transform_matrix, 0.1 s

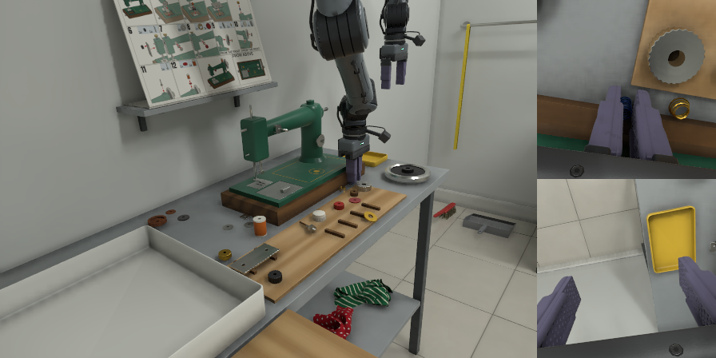R 159 -365 255, 0 0 -100, 0 100 0, 94. L 124 -64 25, 0 0 -100, -1 100 0, 13. Base. Camera -430 854 449, 66 -66 -36, -73 -68 -7
right matrix: -1.000 -0.001 -0.002 0.159 -0.001 1.000 0.002 -0.365 0.002 0.002 -1.000 0.255; gripper: 0.094
left matrix: -1.000 -0.009 0.001 0.124 -0.009 1.000 -0.002 -0.064 -0.001 -0.002 -1.000 0.025; gripper: 0.013
base: 0.000 0.000 0.000

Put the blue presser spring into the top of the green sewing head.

left matrix: -1.000 -0.009 0.001 0.119 -0.009 1.000 -0.002 -0.064 -0.001 -0.002 -1.000 0.030; gripper: 0.011
